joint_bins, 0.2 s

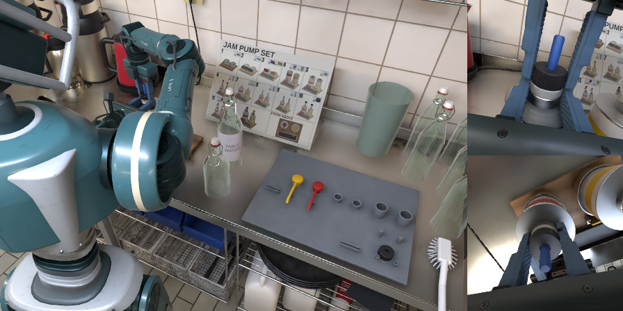R joints 99 3 -109 49 -71 82 77, 584 -29 174, 0 0 -100, -55 -84 0, 36. L joints 29 16 -53 94 -38 -27 -112, 582 -28 148, 89 -45 -1, -45 -89 0, 38. Torso joints 503. Base. Camera -400 -401 819, 73 6 -68, 7 -100 0

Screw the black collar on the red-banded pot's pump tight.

130 127 123 128 132 126 211 61 128 128 128 128 128 128 128 1 128 128 128 128
